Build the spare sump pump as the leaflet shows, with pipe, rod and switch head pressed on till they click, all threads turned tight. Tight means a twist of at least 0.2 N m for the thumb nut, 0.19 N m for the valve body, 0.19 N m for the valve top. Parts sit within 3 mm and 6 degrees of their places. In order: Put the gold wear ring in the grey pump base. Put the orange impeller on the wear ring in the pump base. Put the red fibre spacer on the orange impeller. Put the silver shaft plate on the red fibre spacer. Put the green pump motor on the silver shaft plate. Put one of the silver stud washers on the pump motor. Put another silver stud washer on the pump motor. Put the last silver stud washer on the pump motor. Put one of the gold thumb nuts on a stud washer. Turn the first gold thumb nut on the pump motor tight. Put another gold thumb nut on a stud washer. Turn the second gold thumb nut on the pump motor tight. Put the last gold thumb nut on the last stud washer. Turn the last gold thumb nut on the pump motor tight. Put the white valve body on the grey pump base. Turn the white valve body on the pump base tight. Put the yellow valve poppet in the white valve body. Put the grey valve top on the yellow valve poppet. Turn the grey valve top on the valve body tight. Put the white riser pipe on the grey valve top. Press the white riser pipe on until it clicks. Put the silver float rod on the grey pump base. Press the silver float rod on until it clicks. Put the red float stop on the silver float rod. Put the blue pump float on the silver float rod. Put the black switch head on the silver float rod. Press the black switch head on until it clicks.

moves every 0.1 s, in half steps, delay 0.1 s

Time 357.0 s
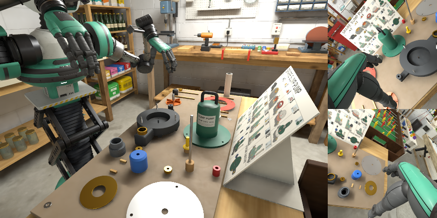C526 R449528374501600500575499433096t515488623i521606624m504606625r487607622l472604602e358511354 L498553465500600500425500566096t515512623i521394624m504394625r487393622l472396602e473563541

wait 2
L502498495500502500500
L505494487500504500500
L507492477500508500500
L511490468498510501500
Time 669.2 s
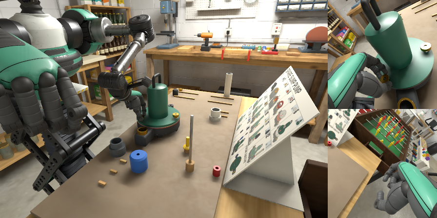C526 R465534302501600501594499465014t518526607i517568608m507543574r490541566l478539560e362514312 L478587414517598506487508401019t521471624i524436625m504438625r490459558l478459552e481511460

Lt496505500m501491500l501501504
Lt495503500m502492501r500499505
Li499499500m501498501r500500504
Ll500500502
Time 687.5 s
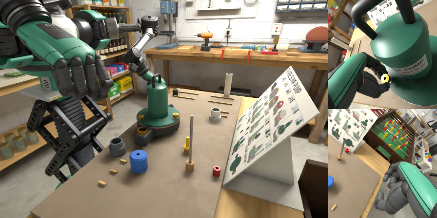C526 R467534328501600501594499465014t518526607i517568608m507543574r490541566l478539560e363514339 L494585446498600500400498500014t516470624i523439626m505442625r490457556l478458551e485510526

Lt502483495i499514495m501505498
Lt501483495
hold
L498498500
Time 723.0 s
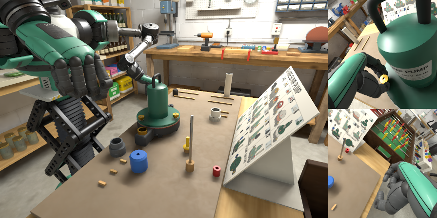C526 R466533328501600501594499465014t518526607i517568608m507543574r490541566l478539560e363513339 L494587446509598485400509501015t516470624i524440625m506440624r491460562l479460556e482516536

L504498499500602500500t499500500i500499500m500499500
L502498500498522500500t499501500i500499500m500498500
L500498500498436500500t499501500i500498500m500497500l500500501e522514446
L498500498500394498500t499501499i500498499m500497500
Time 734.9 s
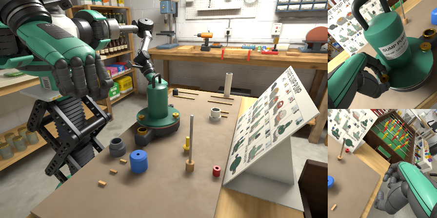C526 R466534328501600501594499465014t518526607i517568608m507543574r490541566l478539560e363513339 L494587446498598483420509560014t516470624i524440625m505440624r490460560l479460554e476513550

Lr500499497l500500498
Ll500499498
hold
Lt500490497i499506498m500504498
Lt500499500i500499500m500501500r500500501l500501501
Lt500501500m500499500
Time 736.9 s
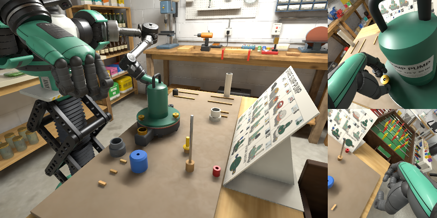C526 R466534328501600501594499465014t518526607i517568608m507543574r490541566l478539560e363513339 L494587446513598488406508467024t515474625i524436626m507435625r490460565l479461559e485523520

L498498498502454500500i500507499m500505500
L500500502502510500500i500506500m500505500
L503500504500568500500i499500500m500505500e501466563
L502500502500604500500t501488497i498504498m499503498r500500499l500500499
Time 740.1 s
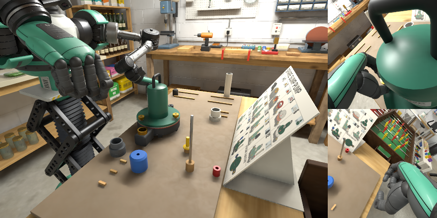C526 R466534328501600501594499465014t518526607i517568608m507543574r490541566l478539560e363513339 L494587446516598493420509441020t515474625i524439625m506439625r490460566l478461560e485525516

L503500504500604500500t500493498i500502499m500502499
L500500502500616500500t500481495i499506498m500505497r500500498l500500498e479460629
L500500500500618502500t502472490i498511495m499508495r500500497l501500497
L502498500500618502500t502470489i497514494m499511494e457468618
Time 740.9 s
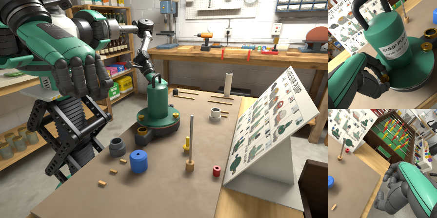C526 R467534328501600501594499465014t518526607i517568608m507543574r490541566l478539560e363513339 L494587446498599483420509560014t516470624i525440625m505442625r490460561l479460555e476514550

hold
Lt500473490r500499497l500499498
Lt500486496i498508497m500506497r500500499l500500499
Lt500501500i500501500m500501500r500500501l500500501
Li500499500m500499500
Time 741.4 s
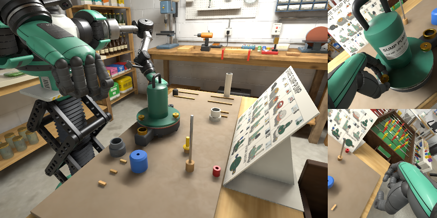C526 R467534328501600501594499465014t518526607i517568608m507543574r490541566l478539560e363513339 L494587446498598483421509560016t516471624i525439625m506441625r490460559l478460553e476514550

Lt500501500i500498500m500498500
Lt500501500i500498500m500498500r500500501
Lt500502500i500498500m500497500
Lt499503500i499495500m500493500r500500502l500500502
Lt499502500i499496500
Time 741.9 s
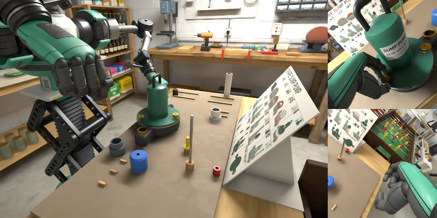C526 R466534328501600501594499465014t518526607i517568608m507543574r490541566l478539560e363513339 L494587446498598482421509560023t516474624i525436626m506436625r490460561l478460555e476514550

Lt499500500m500496500r500500502
Lr500500502l500500502
L498500500502474500500t500498500r500500502e510504484
L498502500502428500500t500499500m501500500r500500502e528514445
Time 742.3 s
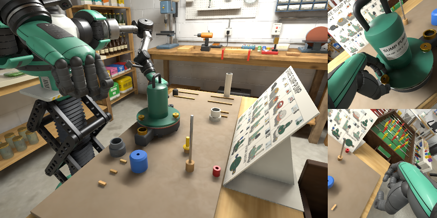C526 R466533329501600501594499465014t518526607i517568608m507543574r490541566l478539560e363513339 L494587446499599483416509554027t515474624i524433626m506432625r490460563l478460557e477514549

L496500501500396500500r500500502l501500501e540522405
L496500499500386498500r500500502
L498500498502384498500t500495500i500506500m500505500l501501502e529538368
L497498496502384500500t500499500
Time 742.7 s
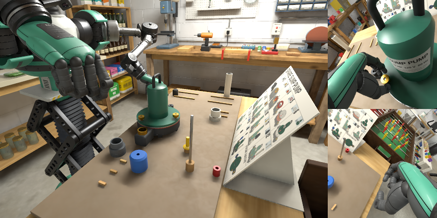C526 R466534328501600501594499465014t518526607i517568608m507543574r490541566l478539560e363513339 L494587446512598487403509477025t515474625i524434626m507433625r490460566l479460559e485521526

L495498497502410498500i500506500m500505500e504536404
L496500499502454498500i500506500m500505500
L500500502502510500500i500506500m500505500
L503500504500568502500t501494499i499504499m500502499
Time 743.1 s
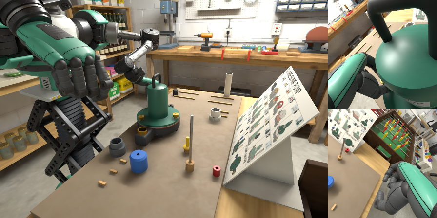C526 R466534328501600501594499465014t518526607i517568608m507543574r490541566l478539560e363513339 L494587446517598493420509441020t515474625i524440626m507438626r490460566l479461560e485526514

L503500504500604502500t501483496i498507497m499505497r500500498l500500498e494454608
L501498504500616500500t502472491i497511495m499509495r500500497
L502498502500618500500t501470489i497513494m499511495l501500497e465462629
L502498502500618500500t501470489i497516494m500512495r500500497
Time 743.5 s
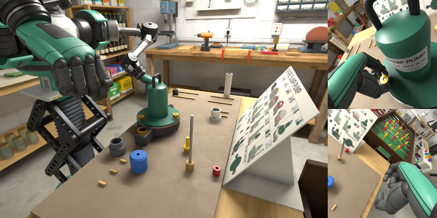C526 R466534328501600501594499465014t518526607i517568608m507543574r490541566l478539560e363513339 L494587446505599484403508523016t517471624i523440626m506440625r490460563l479461558e481516540

L502496502498592500500r500500497l501499497
L502496502496544501500t500472490
Li497518493m499513494r500500497l500500498
Ll500500498
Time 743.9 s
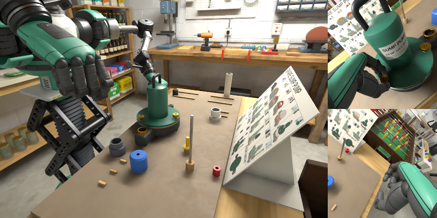C526 R467534328501600501594499465014t518526607i517568608m507543574r490541566l478539560e363513339 L494587446498599483420509560016t516471624i524440626m507440625r490460560l479460555e476514550

Lt500472489i497517493r500499497l500500498
Lt500485496i499509497m500507497r500500499l500500499
Lt501500500i501500500m501500500r500500501l500500501
Lt500501500i500499500m500499500
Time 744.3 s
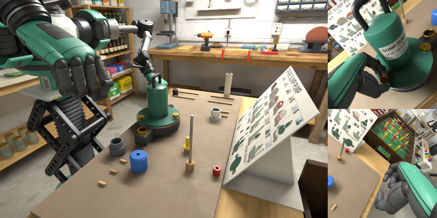C526 R467534328501600501594499465014t518526607i517568608m507543574r490541566l478539560e363513339 L494587446498598483420509560017t516472625i524440626m507439625r491460559l479460553e476514550

Lt500501500i499498500m500498500
Lt500501500i499498500m500498500r500500501
Lt500502500i499497500m500497500
Lt499504499i500494499m500495499r500500502l500500502
Lt499502499i500495499m500496499l500500503
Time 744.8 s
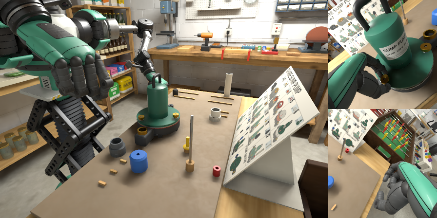C526 R466534328501600501594499465014t518526607i517568608m507543574r490541566l478539560e363513339 L494587446498598483420509560023t516474625i523436626m507436625r491460560l479460554e476514550

Lt499499500i500497500m500498500r500500502
Lr500500502
L498500502500476500500i500501500l500500502e508502485
L498502502502430500500t500499500r500500502
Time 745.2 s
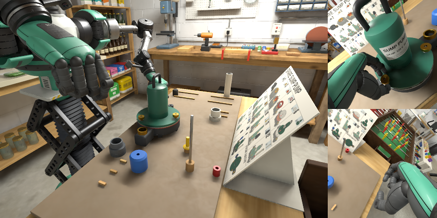C526 R466534328501600501594499465014t518526607i517568608m507543574r490541566l478539560e363513339 L494587446498598483419509558027t515475625i523432626m507433625r491460563l478460557e477514549

L498502500502396500500r500500502e541526407
L497500496500386498500e540530379
L497498496500384498500t500494500i500505500m499505500r499500502l501501501
L495498497502384498500t500499500e515544372
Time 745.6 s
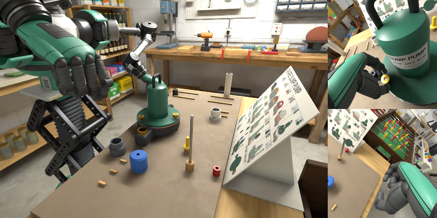C526 R466533328501600500594499465014t518526607i517568608m507543574r490541566l478539560e363513339 L494587446510598485401509488027t514475625i523433625m507433625r491460565l478460559e484521527

L496498499502410500500i500505500m500505500
L498498498502452500500i500506500m500505500
L500500502502510500500i500505500m500505500
L503500504500570500500t501498500i500501500m500501500e501466563
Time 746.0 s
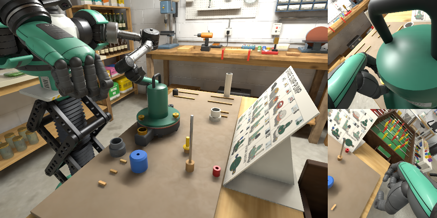C526 R467534328501600501594499465014t518526607i517568608m507543574r490541566l478539560e363513339 L494587446516598493420509441020t514474625i524439626m506439626r490460566l479461560e485525516

L502500502500604500500t501487497i499504498m500504498r500499499l500500499
L500500502500616500500t501475492i498509496m500508495r500500497l500500497e478460625
L500500502500618502500t501469489i498513495m499511494l501500497
L503498504500618502500t500471489i498513495m499512494r500500497e456466614
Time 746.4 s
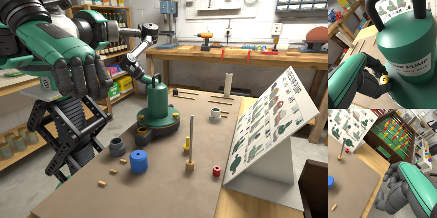C526 R466533328501600501594499465014t518526607i517568608m507543574r490541566l478539560e363513339 L494587446507599484401509512016t517471624i523441625m507440625r490460564l479461558e481517540

L503496504498590498500i498514495m499513494r500500497l501499497
L503496504496544499500
Lt499473490r500500497
Lr500499497l500500498
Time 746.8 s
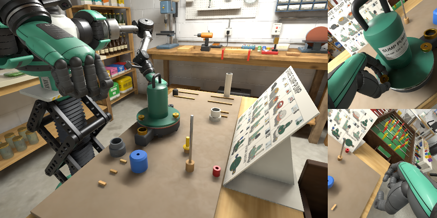C526 R466534328501600501594499465014t518526607i517568608m507543574r490541566l478539560e363513339 L494587446498598483421509560015t517470624i524440625m506440625r490460561l479460555e476514550

hold
Lt499486496i499507497m500507497r500500499
Lt501500500i500501500m500501500r500501502l500500501
Lt500501500i500499500m500499500
Lt500501500i500499500m500499500
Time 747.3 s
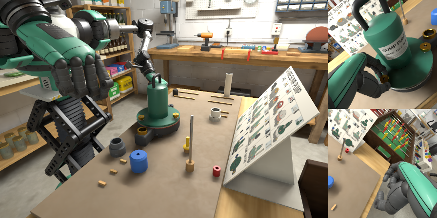C526 R467534328501600501594499465014t518526607i517568608m507543574r490541566l478539560e363513339 L494587446498598482421509560018t517472625i524439626m506439626r490460560l478460554e476514550

Lt499501499i499498499m500498499
Lt499502499i499498499m500498499
Lt499504500i499494500m500495500r500500502l500500502
Lt498502500i500494500r500499504l501501503
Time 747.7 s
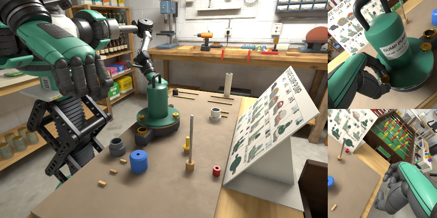C526 R467534328501600501594499465014t518526607i517568608m507543574r490541566l478539560e363513339 L494587446498598483420509560022t517474624i524436625m506436625r490461561l478460554e476514550

L498500500500474500500t498500500i500497500
L498502500502430500500r500499503l501501503e526518447
L498502498500398500500l500500502e540522405
L497498496500386500500t500499500
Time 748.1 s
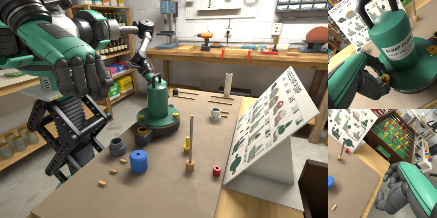C526 R466533329501600500594499465014t518526607i517568608m507543574r490541566l478539560e363513339 L494587446504598483405509530027t515475624i523432625m506433625r490460565l479461558e481517540

L496498499502384500500t500496500i500504500m500505500r500500501l500500501e531534370
L496498499502384498500t500501500
L497498496502408498500i500504500m500505500
L498500498502452500500i500505500m500505500
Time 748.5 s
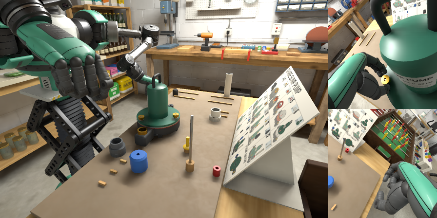C526 R466534328501600501594499465014t518526607i517568608m507543574r490541566l478539560e363513339 L494587446515598491414509449024t514475624i523436625m506437625r490460566l479461559e485525516

L498500502502510500500m500505500e501490506
L503500504500570500500i500505500m500505500
L503500504500604500500i500505500m500500499e494454608
L500500502500616500500i500505500
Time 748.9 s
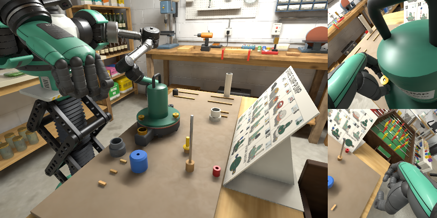C526 R467534328501600501594499465014t518526607i517568608m507543574r490541566l478539560e363513339 L495587446513598488405509469020t515476624i524440625m506442626r490460566l479461559e485520527

L500498500500618502500t500495499i500502499m500503499
L500498500498618502500t501484497i498507497m500509497r500500498l500499498e455468618
L498496498496592501500t502475493i497513495m499513495r500500497l501500497
L498494498496544499500t503474491i497516494m499513494l501500497
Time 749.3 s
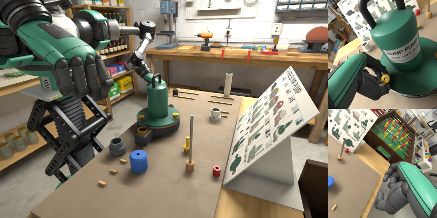C526 R467534328501600501594499465014t518526607i517568608m507543574r490541566l478539560e363513339 L495587446500599484414508551015t515472624i524439626m506444625r490460565l479461558e477514549

L496496499498512500500t503474491i497518493m499514494r500500497l501500497
Lr500500497
Ll500500498
Lt501487496i499509497m499507497r500500499
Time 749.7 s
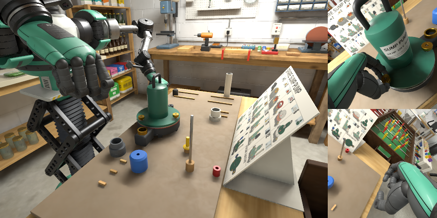C526 R467534328501600501594499465014t518526607i517568608m507543574r490541566l478539560e363513339 L495587446498599483421509560014t515471624i523440626m507444625r491460561l479461555e476514550

Lt500499500i501500500m499500500r500500502l500500501
Lt500501500i500499500m500499500r500500502
Lt500501500i500498500m500498500
Lt500502499i499498499m500498499
Lt500503500i500498500m500498499
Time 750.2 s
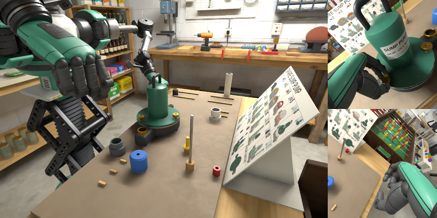C526 R467534328501600501594499465014t518526607i517568608m507543574r490541566l478539560e363513339 L495587446498598483421509560019t515473624i524437626m506441626r491460563l479461556e476514550

Lt500504500i500494499m500491499r500500501l500500502
Lt500501500i500496499m500490499r500500502
Lt500499501
Lm500498500r499500502l500500502
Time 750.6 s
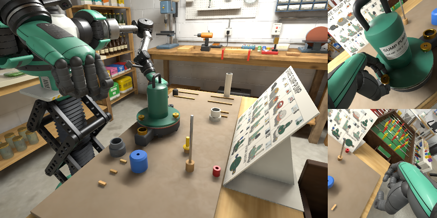C526 R466534328501600501594499465014t518526607i517568608m507543574r490541566l478539560e363513339 L494587446498598483421509560028t515476624i524432625m506432625r491460564l479461557e476514550

L500500500500474500500i500501501m500501501
L496502501502430500500t500499500e526518447
L494500499500396500500i500501500e540524405
L495498497500386498500
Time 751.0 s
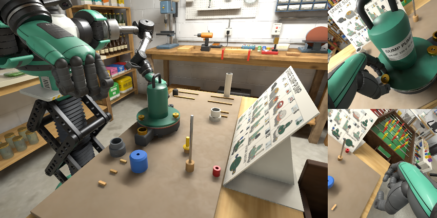C526 R466533329501600500594499465014t518526607i517568608m507543574r490541566l478539560e363513339 L494587446503599483405508530027t515474625i524433626m506432625r490460566l479461559e481517540

L497498496502384498500t500495500i500507500m500505500e531536368
L498500498502384500500i500505500
L496498499502408498500t500499500i500505500m500505500
L498498498502452498500i500506500m500505500e498518450
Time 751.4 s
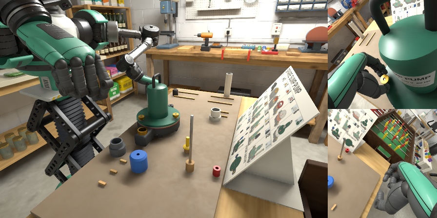C526 R466534328501600501594499465014t518526607i517568608m507543574r490541566l478539560e363513339 L493587446515598491414508449020t513473625i524438626m506436625r490460566l479461559e485526516

L502500502502510500500i500501500m500505500
L503500504500570502500t501492499i499503499m500503499
L501500504500604502500t502480495i499506497m500506497r500499498l500500498e494458608
L501498504500616500500t501470489i498512495m499509494r500500497
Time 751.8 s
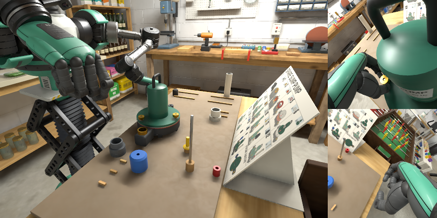C526 R467534328501600501594499465014t518526607i517568608m507543574r490541566l478539560e363513339 L494587446513598488405509469018t516473625i523439626m506439626r490460566l479461559e485521527

L502498502500618500500t501470488i498513495m499511494l501500497e467460628
L502498502498618500500t500471489i497515495m499514494r500500497l501499498
L504496501498592500500r500500497l501499498
L502496502496544499500m500514494l501499498
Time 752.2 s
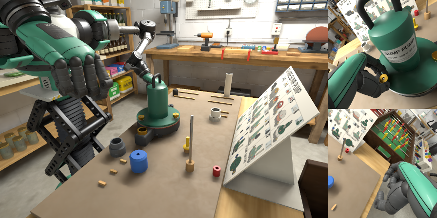C526 R466534328501600501594499465014t518526607i517568608m507543574r490541566l478539560e363513339 L494587446500599483414508551015t516469624i523439626m505439625r490460562l479460556e477514549

L502496502t500472489r500500497l500500498
hold
L502496502500500500500t499472489i498515494r500499497l500500498
hold
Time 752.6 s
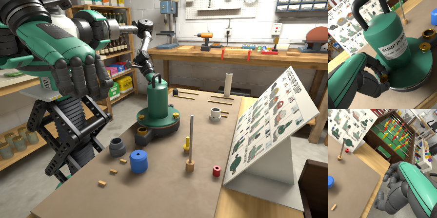C526 R466534328501600501594499465014t518526607i517568608m507543574r490541566l478539560e363513339 L494587446498598482420509560015t516469624i523439626m506439625r490460559l478460554e476514550

hold
Lt499485496i499508498m500507497
Lt501500500i499500500m500501500r500501501l500500501
Lt501501500i500499500m500499500
Lt500501500i499498500m500499500
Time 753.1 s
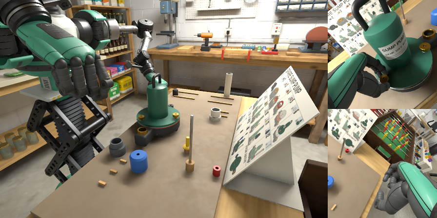C526 R466534328501600501594499465014t518526607i517568608m507543574r490541566l478539560e363513339 L494587446498598482420509560018t516471625i523438626m506438626r490460558l478460553e476514550

Lt500501499i500498499m500498499
Lt500502500i500497500m500497500
Lt499503500i500494500m500496500r500500502l500500502
Lt499502500i500496500r500500504l501501504
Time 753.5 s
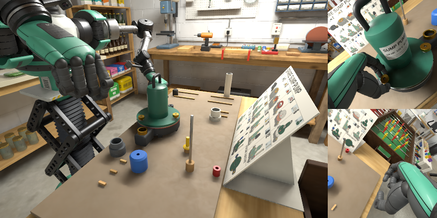C526 R466534328501600501594499465014t518526607i517568608m507543574r490541566l478539560e363513339 L494587446498598482420509560023t516473625i523435626m506435626r490460559l478460553e476514550

Lt499500500
Ll501501504
L498502500500476500500i500501500r500500502l500500502e509502480
L498502500502430500500r500500502l500500502
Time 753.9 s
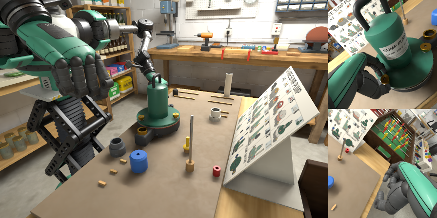C526 R466534328501600501594499465014t518526607i517568608m507543574r490541566l478539560e363513339 L494587446499598483419509558027t515474625i523432626m506433626r490460563l479461558e477514549

L498500500502396500500r500500502e540524405
L498500498500386500500r500500502
L497498496500384498500t500494500i500506500m500506500e529538370
L496500499502384498500t500498500
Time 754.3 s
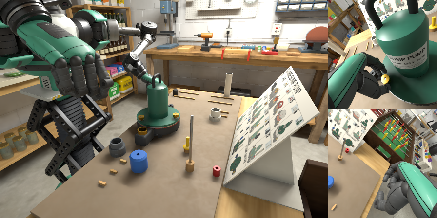C526 R466534328501600501594499465014t518526607i517568608m507543574r490541566l478539560e363513339 L494587446510598485401508488026t514475625i523433626m506433626r490460565l479461559e484521527

L496498499502408498500i500506500m500506500e504536402
L498500498502452500500t501499499i500506499m500506499
L500500500502510500500i500501499m500506499
L503500504500570500500t501493499i500503499m500503499
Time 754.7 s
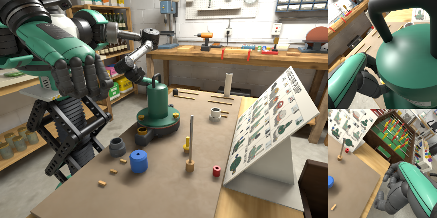C526 R467534328501600501594499465014t518526607i517568608m507543574r490541566l478539560e363513339 L494587446516598493420509441019t514474625i524439626m506440626r490460566l479461559e485525516

L503500504500606502500t502481495i499508497m500506497r500499498l500500498e494454608
L502498502500616502500t502472491i498513496m500509495r500500497
L502498500500616500500t501470489i498514495m500510494l501500497e466462626
L502498500498616500500t500471489m500511495r500500497
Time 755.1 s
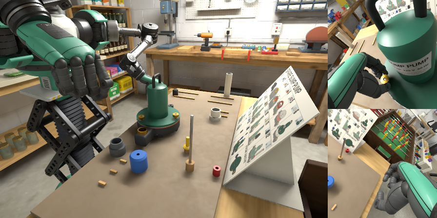C526 R466534328501600501594499465014t518526607i517568608m507543574r490541566l478539560e363513339 L494587446506599485401508512015t517471624i524440625m506442625r490460564l478461558e481516540

L502496500498592500500i497514495r500500497l501499498
L500496500496546499500l501499498
Lt498473489i496515494m499512494r500500497l500500498
Ll500500498
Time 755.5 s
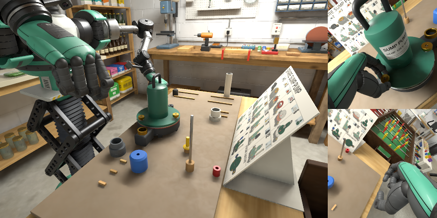C526 R467534329501600501594499465014t518526607i517568608m507543574r490541566l478539560e363513339 L494587446499599483420509560014t518470624i524439626m506442625r490460561l479460555e476514550

hold
Lt498486496i499508498m500506498
Lt501500500i501500500m501500500r500500501l500500501
Lt500501500i500499500m501499500
Lt500501500i500498500m500498500
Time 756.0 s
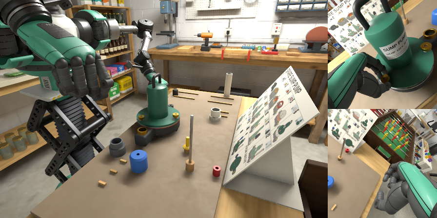C526 R467534328501600501594499465014t518526607i517568608m507543574r490541566l478539560e363513339 L495587446499598482420510560018t519472625i524438626m506441625r491460560l479460554e476514551

Lt499501500i499498500m500498500
Lt499502500i500498500m500497500
Lt498504500i500496500m500493500r500500502l500500502
Lt498503500m500493500r500499503l501501503
Lt498500500r500499503
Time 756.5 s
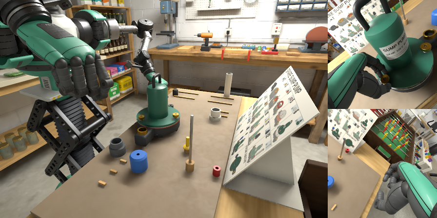C526 R466534328501600501594499465014t518526607i517568608m507543574r490541566l478539560e363513339 L494587446498598482421510560025t517475625i524434626m506435625r491460561l478460555e476514550

Li500499499m500499500r499499503l501501503
L500500500502474502500t499498500i500500499r499500502l500500502
L498500500502428502500r500500502e528512443
L496500499500396500500r500500502l500500501
